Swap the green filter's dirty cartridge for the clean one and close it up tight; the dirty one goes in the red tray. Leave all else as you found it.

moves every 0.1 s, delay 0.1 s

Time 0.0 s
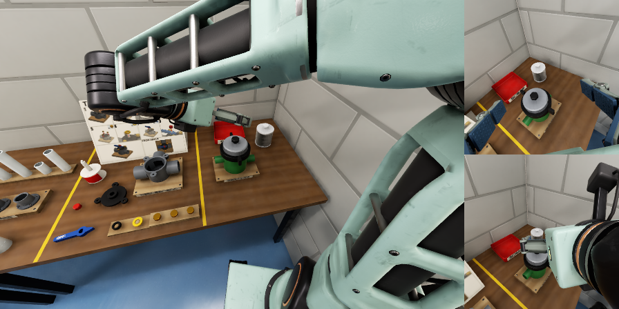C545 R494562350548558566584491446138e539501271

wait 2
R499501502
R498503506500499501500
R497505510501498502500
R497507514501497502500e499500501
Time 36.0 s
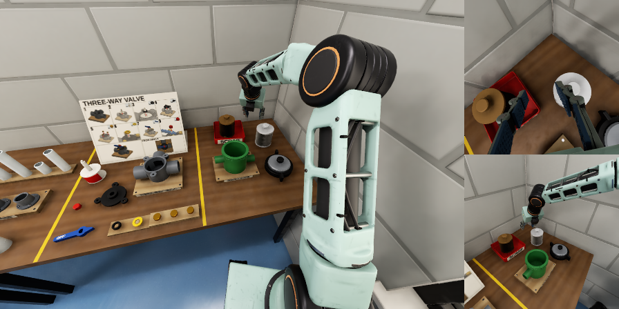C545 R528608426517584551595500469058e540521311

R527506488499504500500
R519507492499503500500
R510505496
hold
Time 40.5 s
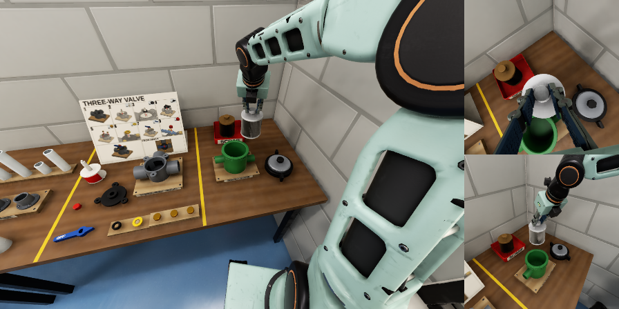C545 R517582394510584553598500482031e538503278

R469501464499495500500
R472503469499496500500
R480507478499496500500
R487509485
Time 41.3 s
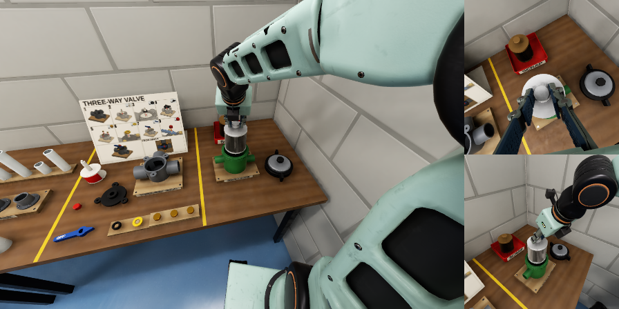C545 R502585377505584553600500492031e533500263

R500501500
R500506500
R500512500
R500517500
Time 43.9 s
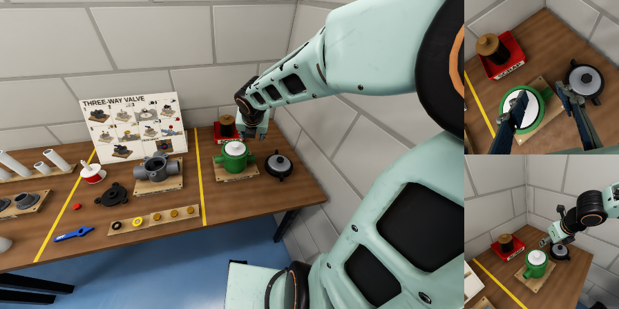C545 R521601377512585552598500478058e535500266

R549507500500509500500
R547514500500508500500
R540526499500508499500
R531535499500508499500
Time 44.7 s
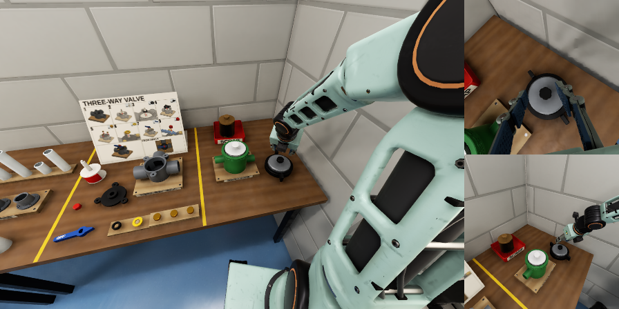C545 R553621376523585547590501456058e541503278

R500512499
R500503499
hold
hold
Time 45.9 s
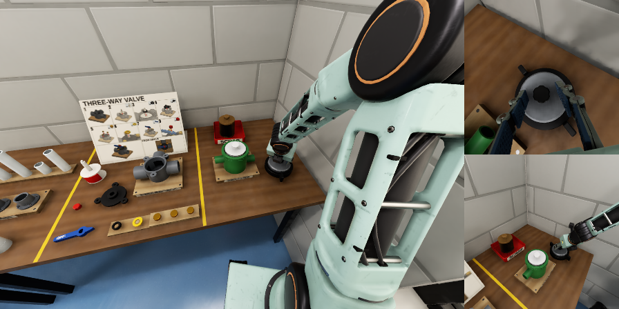C545 R554636378525585547588500453058e542508291

R500500500500500500460
R500500500500500500460
R500500500500500500460
R500500500500500500465
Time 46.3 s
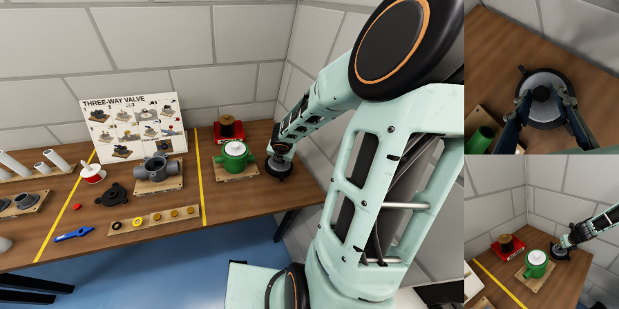C545 R554636378525585547588500453035e542508290

hold
hold
hold
R500494500
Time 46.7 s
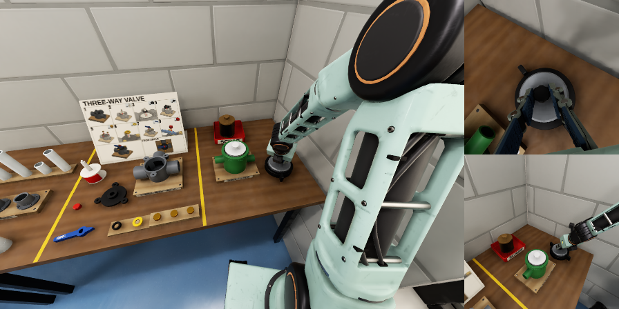C545 R554636378525585547588500453031e542508290

R500486500
R500477500
R500472500
R500472501
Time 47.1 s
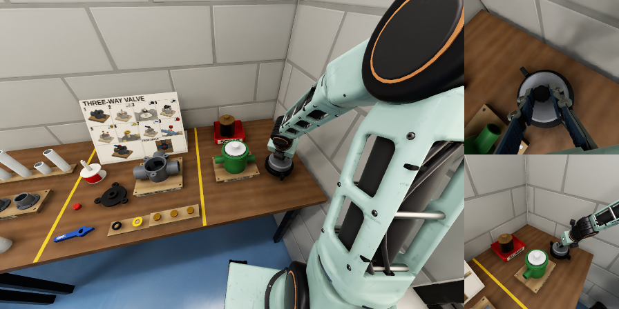C545 R554629378525585546588500453031e542506286

R500476500
R500486500
hold
hold
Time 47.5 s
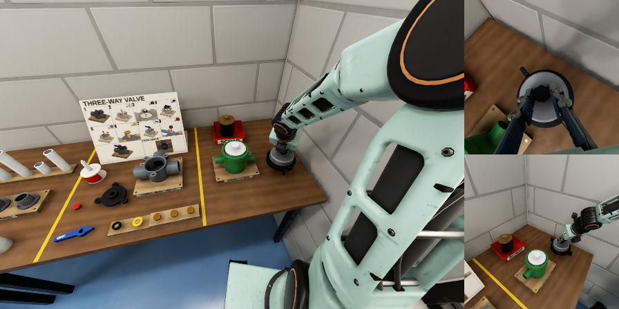C545 R554621378525585546588500453031e542504279

hold
R499487500500498500500
R498473500500496500500
R494460500501494500500
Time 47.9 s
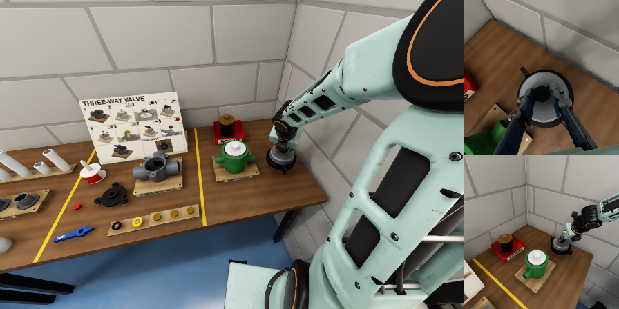C545 R554617378524585547589500454031e542503278

R487454500501493500500
R476452500500492500500
R466458500500491500500
R456468500500491500500
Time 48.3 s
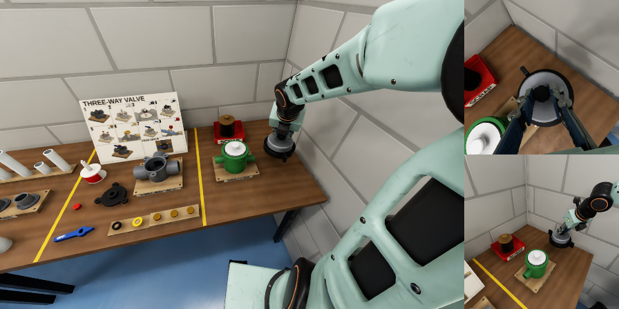C545 R546598378519585549594500465031e538500266

R449478499500491500500
R446488499501491500500
R444495499501491500500
R444500499500491500500
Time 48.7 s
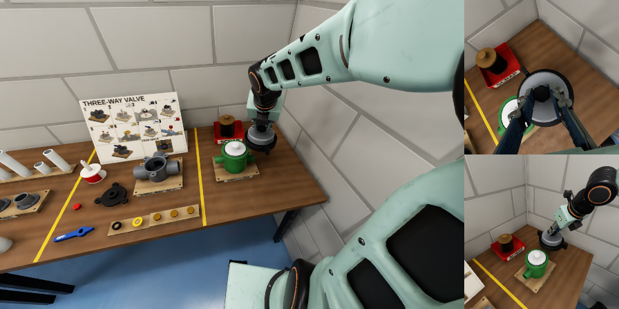C545 R524590377512585552597500478031e534500261

R446504500500491500500
R459514499500493501500
R474522499500494501500
R488524499500496501500
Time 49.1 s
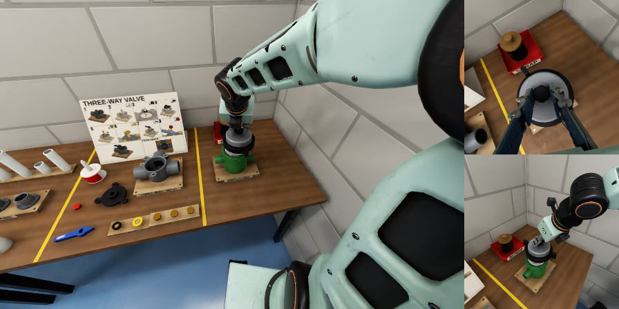C545 R504594377506585553599500489031e534500266

R497520500
R501516500
R500515499
R499508499
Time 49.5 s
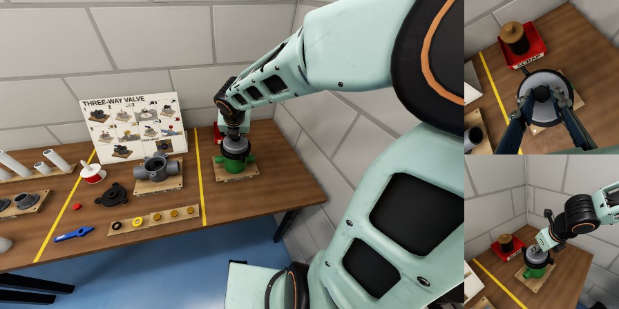C545 R502603377504585553600500491031e535501271

R500503499
hold
hold
R501500500500500500527
hold
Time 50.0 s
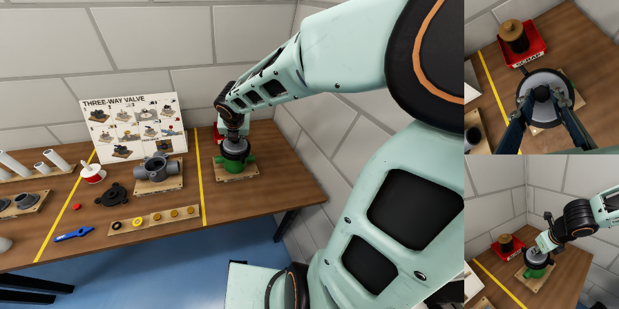C545 R502604377505585553600500491031e535501273

hold
hold
hold
hold
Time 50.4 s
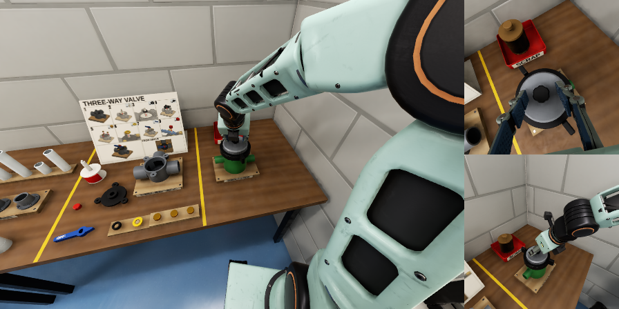C545 R502604377504585553600500491058e535501273

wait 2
R500498501494495499540
R500496502487491498540
R500497504485489498540
R499501503485488499540
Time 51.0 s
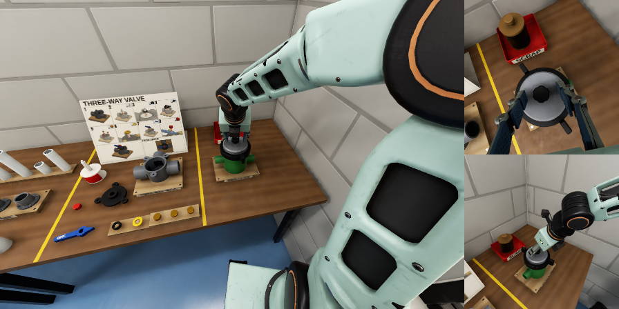C545 R502603377503589545600498498067e537502276

R499504502485488499540
R500506501486489498540
R500507500486489498531
R500507499485489498500
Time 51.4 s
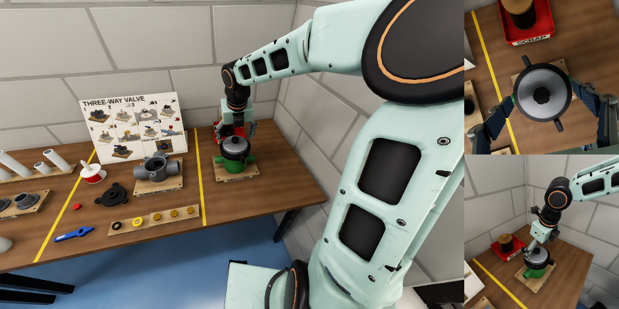C545 R502605378499597524599497516121e542507288

R500507500485489498500
R499507500487490498500
R500504499492494499500
hold
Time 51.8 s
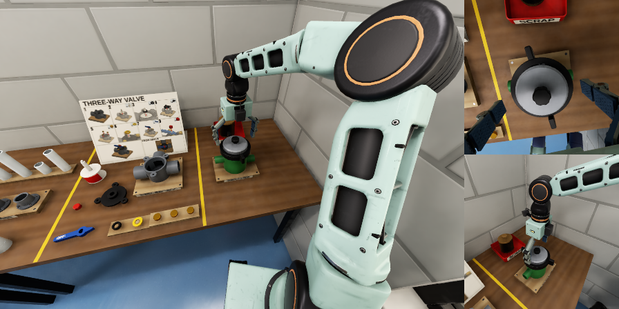C545 R502608378500600503594500533138e545515302

R500500499
R500500500500500500500
hold
R500501500
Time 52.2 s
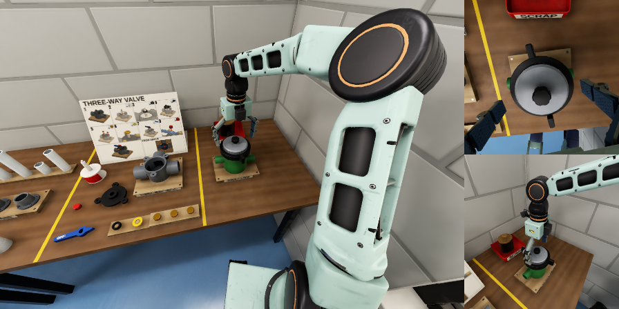C545 R502608377500600500594500535138e545516304

R500508501
R501516502
R501520501
R501520500
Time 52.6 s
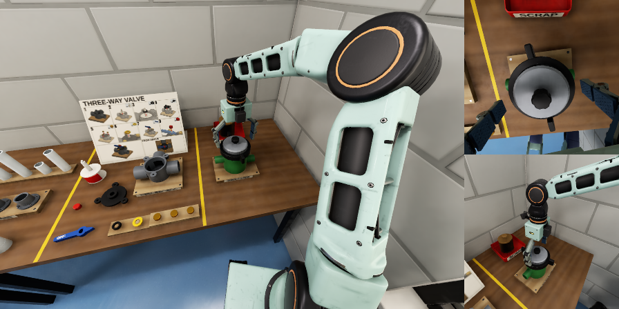C545 R502611378500600500594500535138e545517305

R500519500
R500517500
R500510500
R500503500
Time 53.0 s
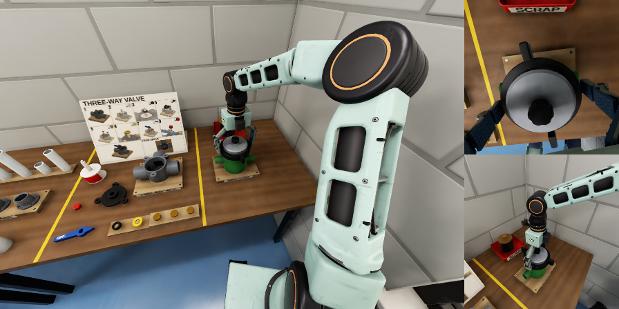C545 R502620378500600500594500535138e546519308

hold
R500500500500500500481
hold
hold
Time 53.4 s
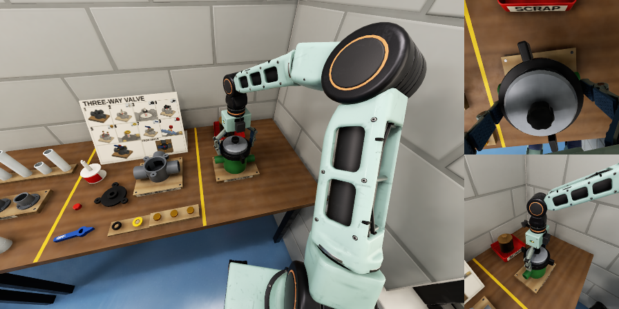C545 R502621378500600500594500535135e546519308

hold
hold
hold
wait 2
R501501500500523499500
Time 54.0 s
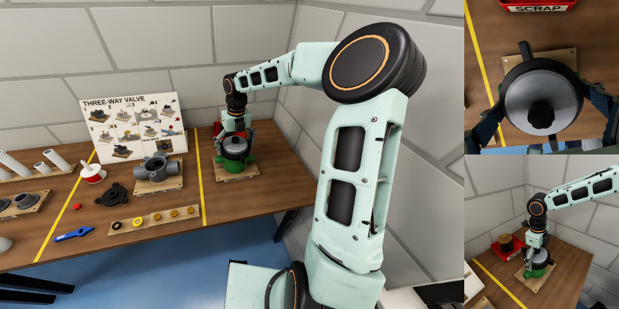C545 R502620378499600500594501535131e546519308

R501501500500546499500
R501501500500554499500
R501501500500554499500
R501501500500554499500
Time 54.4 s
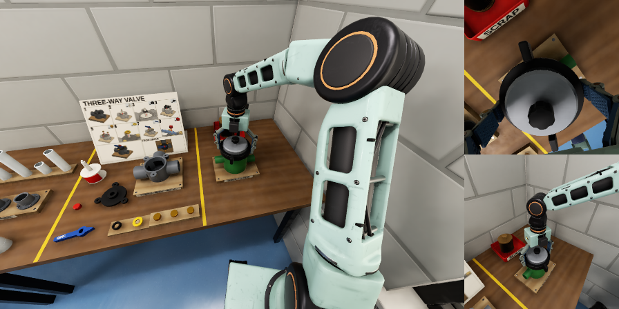C545 R502621378499600500596501471131e542518307

R501501500500554499500
R502501500500554499500
R502501500500553499500
R502501500500554499500
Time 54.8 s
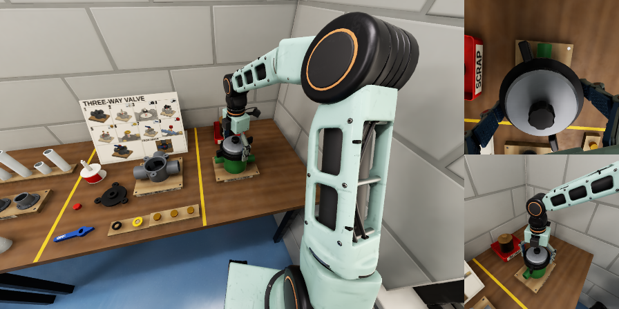C545 R502621378500600500543501410131e536516304

R502501500499554500500
R502501500499554500500
R502501500499554500500
R502501500499553500500
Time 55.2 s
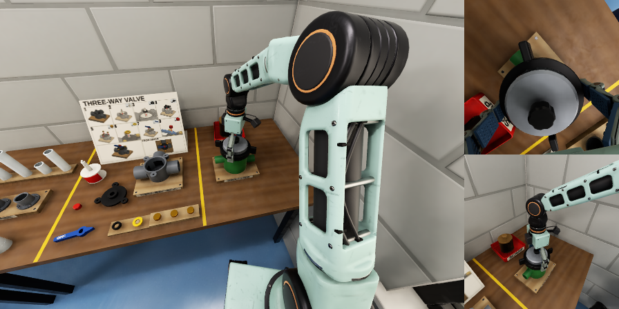C545 R502621378500600501464500407131e531515303

R502501500499554500500
R502501500499554500500
R502501499499554500500
R502501499500554500500
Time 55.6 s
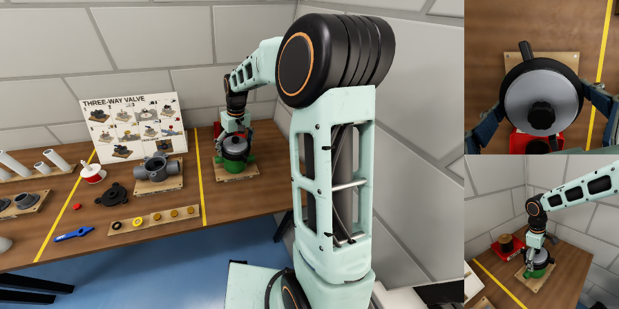C545 R502621378500600500407500463131e526515302

R502501499500554500500
R502501499500553500500
R502501499500554500500
R502501499500554500500
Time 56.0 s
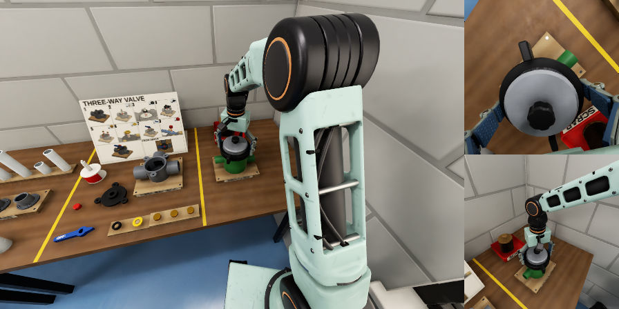C545 R502621378500600500410500543131e522515300

R502501499500554500500
R502501500500554500500
R501500500500555500500
R501500500500554500500
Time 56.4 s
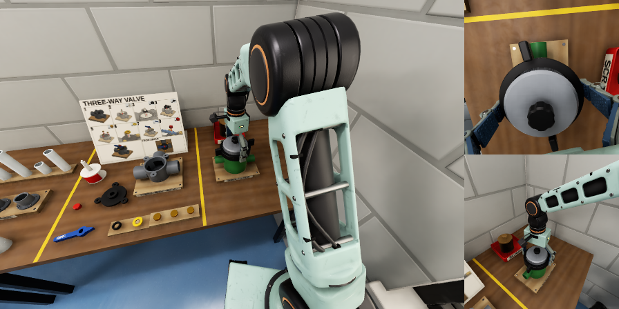C545 R502621378500600500471500596131e517515299

R501500500500553500500
R502500500500554500500
R502500500500553499500
R502500500500554499500
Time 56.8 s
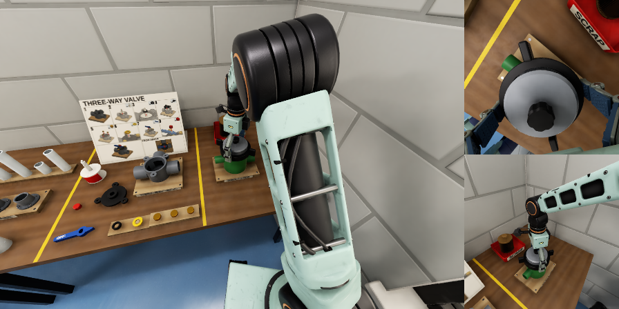C545 R502621378500600500550500586131e512516298

R502500500500552499500
R502500500500540499500
R502500501500528499515
R502500501500515499500
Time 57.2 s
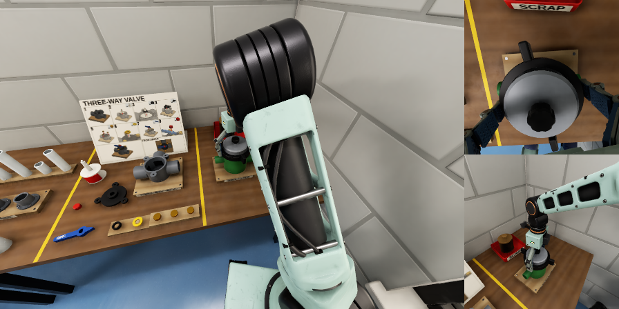C545 R502621378500600500593501536131e507517297

hold
hold
hold
hold
R500482500500492500500
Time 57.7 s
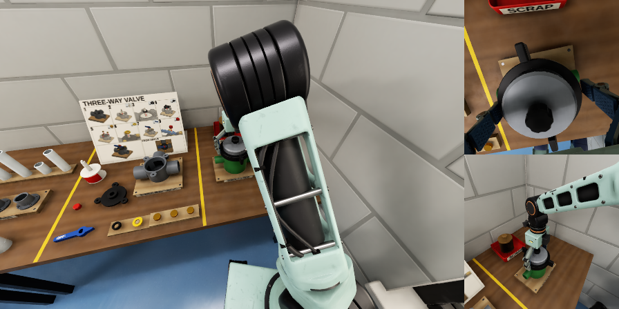C545 R502621378500600500596500528138e506517297

R499467500500482500500
R500475499500467501500
R500493500500453500500
R500500500500447500500
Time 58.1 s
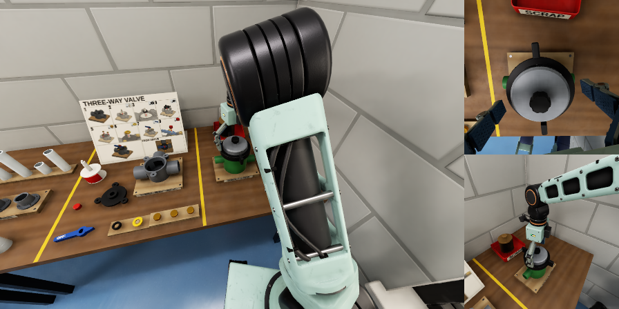C545 R502612378500600500585500553138e509515295

R499500500499446500500
R500500500499446500500
R500501500500447500500
R500500500500447501500
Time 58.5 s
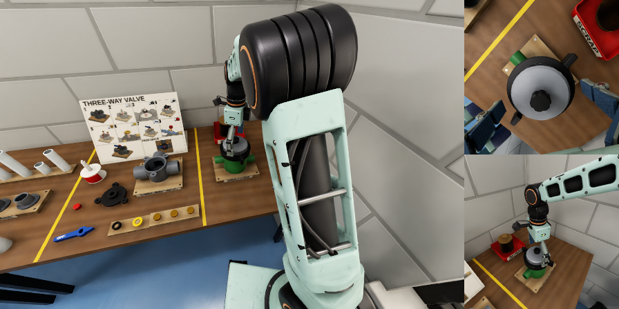C545 R502612378500600500519500598138e514514296

R500500500500446501500
R500500500500446500500
R500500500500446500500
R500500500500446500500
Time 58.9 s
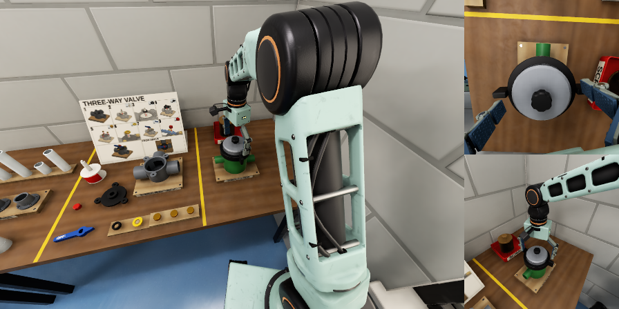C545 R502612378500600500441500581138e519513297

R501500500500447500500
R500500500499447500500
R500500500499447500500
R500500500500447500500
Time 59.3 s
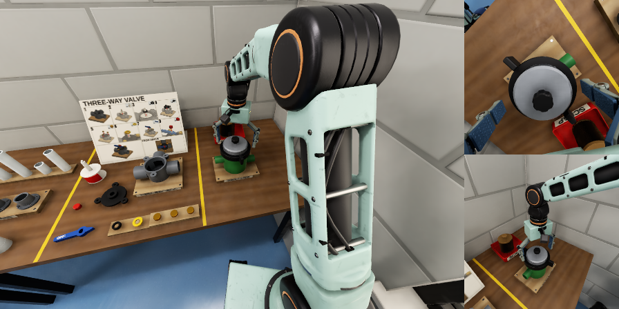C545 R502612378500600500401500512138e523513298

R500500499500447500500
R500500500500446500500
R500500500500447500500
R500500500500447500500
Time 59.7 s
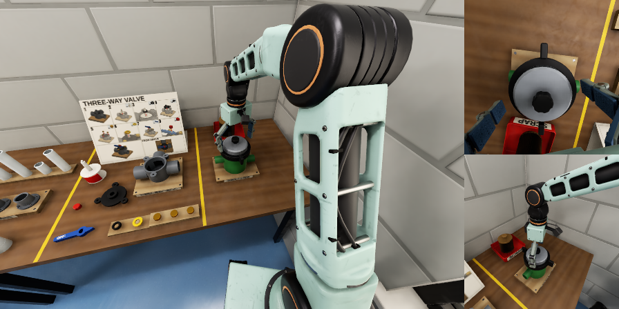C545 R502612378500600500424500435138e527513299

R499500500500447500500
R500500500500447500500
R500500500500446500500
R500500500499446500500
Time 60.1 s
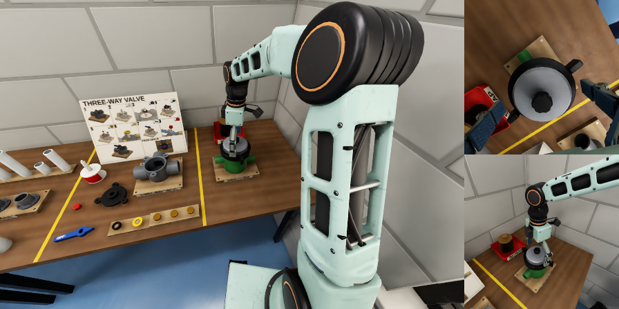C545 R502612378500600500494500400138e531513300

R500500500499447500500
R500500500500446500500
R500501500500446500500
R500500500500447500500
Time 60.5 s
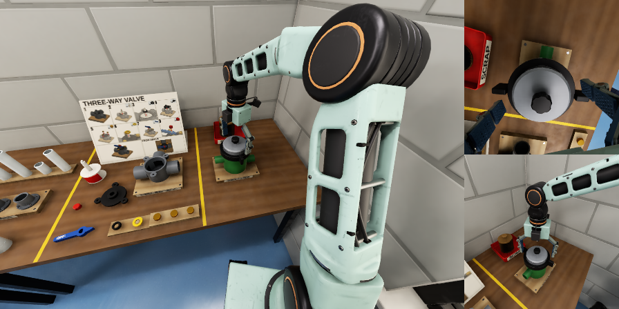C545 R502612378500600500570500428138e536514302

R500500500500447500500
R500500500500446500500
R500502500499449500500
R500508500500462501500
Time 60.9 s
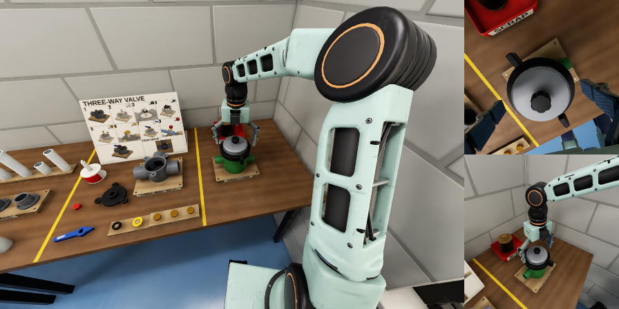C545 R502612378501600500600499502138e541515304

R500516500500476501500
R500521500500489500500e507508510
R500521500500497500500e508509510
R500513500e506506506
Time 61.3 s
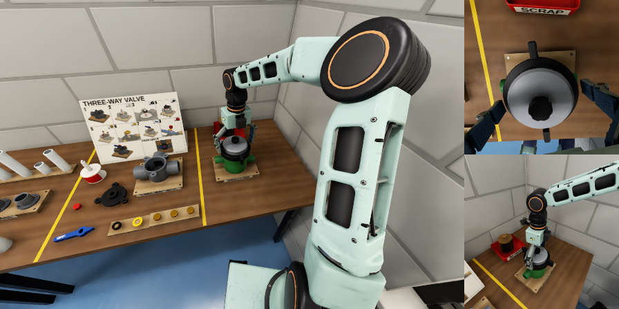C545 R502618378500600500591500542138e545518307

hold
hold
R500500500500500500481
hold
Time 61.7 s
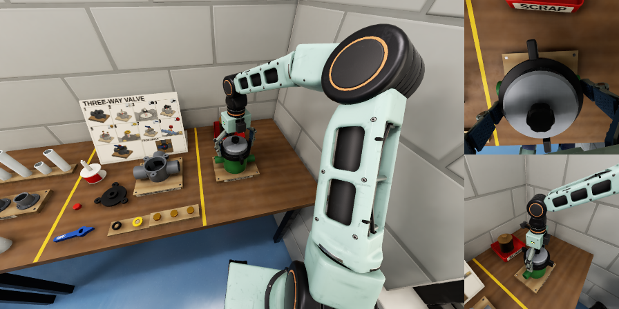C545 R502621378500600500591500542138e546520309

hold
hold
hold
hold
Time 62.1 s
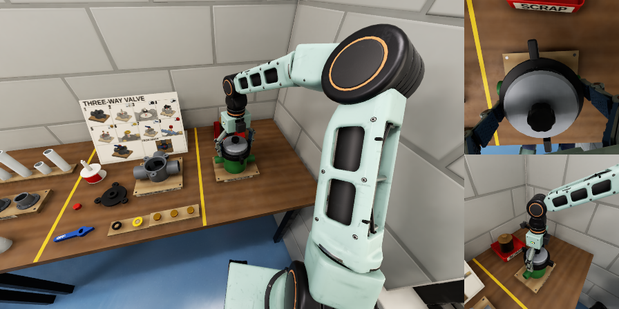C545 R502621378500600500591500542131e546520309

R501501500500523500500
R501501500500547500500
R501501500500555500500
R501501500500555499500
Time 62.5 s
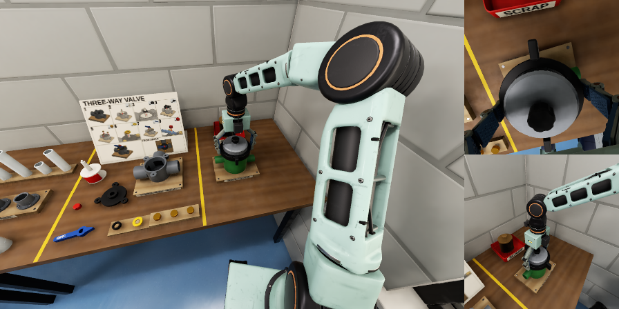C545 R502621378500600500600500509131e544519308

R501501500500555499500
R501501500500554499500
R502501500500555499500
R502501500500555499500
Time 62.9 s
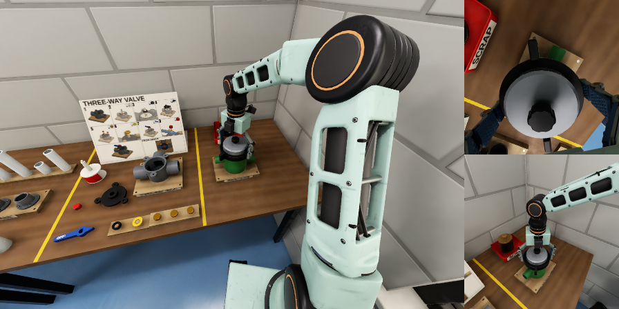C545 R502622378500600500574500433131e538517305

R502501500500555499500
R502501500500555500500
R502501500500554500500
R502501500500554500500
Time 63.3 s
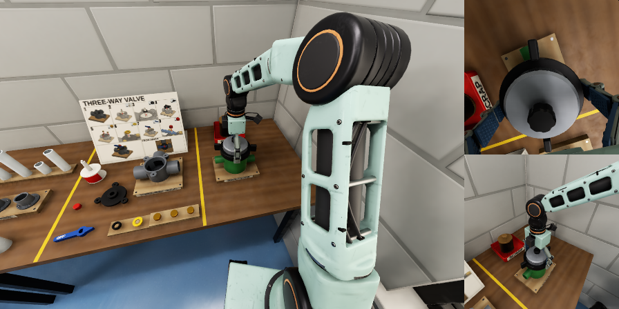C545 R502622378500600500499500400131e532515304

R502501500500555499500
R502501500500555499500
R502501500500555500500
R502501500500555500500
